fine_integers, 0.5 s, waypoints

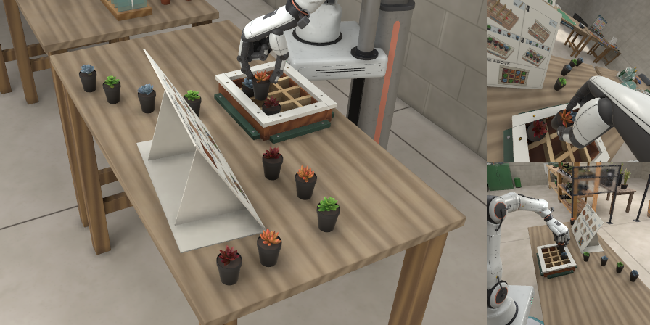R 333 474 133, 0 0 -100, 91 -41 0, 27, tips 22 33 176, 21 99 178, 9 63 94, -14 59 84, -30 58 76. Base. Camera 580 1884 914, -11 -79 -60, -99 13 1
33294,47386,13336,26392,16992,13,2669,2163,3265,17641,2130,9856,17796,914,6273,9445,-1377,5913,8437,-3039,5759,7623,0,0,0

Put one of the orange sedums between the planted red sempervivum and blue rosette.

33283,47264,11861,26325,16944,65,1135,2168,3645,17572,2172,9425,17728,913,6224,9513,-1394,5855,8476,-2959,5728,7674,-14,1,-1
